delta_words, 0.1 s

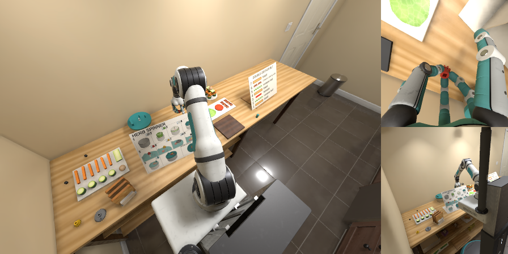R -90 752 751, 0 100 0, -98 0 -21, 15, tips 0 -14 147, 90 -29 145, 9 13 147, -10 13 147, -90 -29 145. Base. Camera 1740, 0 79 61, 100 0 0

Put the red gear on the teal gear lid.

R left 61 up 8 near 10 cw 3 close 14t500508496i500500500m494492495r506491494l500500500 B500500500
